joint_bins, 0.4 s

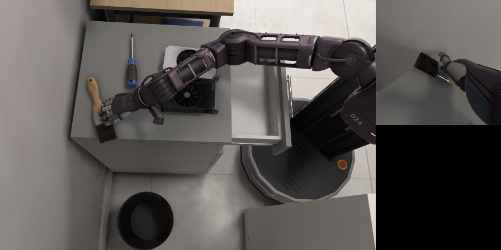R joints 41 58 -26 72 33 -60 42, 579 -517 731, 19 -8 -98, 77 -60 20, 1, tips 47 87 62, 19 99 100, 3 101 101, -12 100 99, -29 92 83. Torso joints 456. Camera 670 -190 1636, -24 -18 -95, -72 69 5

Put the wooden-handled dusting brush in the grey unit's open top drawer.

107 138 133 162 123 117 152 0 128 128 128 128 128 128 130 125 132 128 128 128 128 128 128 128
